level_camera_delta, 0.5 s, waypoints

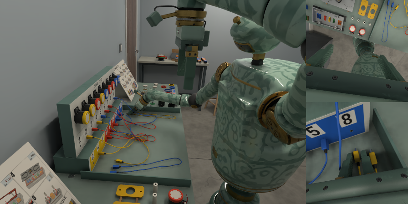R -138 602 1275, -70 71 12, 17 0 98, 21. L 84 129 491, 0 100 0, 0 0 100, 110. Base. Camera 620, 1 38 93, 100 -4 0

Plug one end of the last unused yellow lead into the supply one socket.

R500502500500500500479 L500500500 B500500500
